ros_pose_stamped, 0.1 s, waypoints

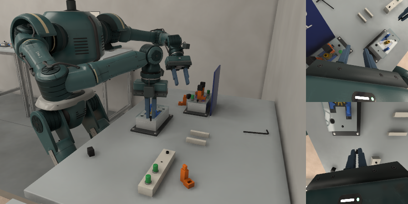R 478 -106 99, 1 -1 -100, 93 36 0, 8. L 466 187 143, 45 -46 -77, -72 -70 0, 40. Base. Camera 869 -778 438, -46 81 -35, 87 50 1
right_pose: {position: {x: 0.4777, y: -0.1059, z: 0.0991}, orientation: {x: 0.567, y: 0.824, z: -0.001, w: 0.005}}
right_gripper: {position: 0.0085}
left_pose: {position: {x: 0.4664, y: 0.1868, z: 0.1427}, orientation: {x: 0.866, y: -0.366, z: 0.314, w: 0.135}}
left_gripper: {position: 0.0399}
base: {forward: 0.0000, left: 0.0000, turn_left: 0.000}

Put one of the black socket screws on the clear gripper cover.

right_pose: {position: {x: 0.4329, y: -0.0534, z: 0.0970}, orientation: {x: 0.463, y: 0.886, z: -0.003, w: 0.001}}
right_gripper: {position: 0.0000}
left_pose: {position: {x: 0.4662, y: 0.1868, z: 0.1429}, orientation: {x: 0.863, y: -0.371, z: 0.314, w: 0.135}}
left_gripper: {position: 0.0409}
base: {forward: 0.0000, left: 0.0003, turn_left: 0.000}
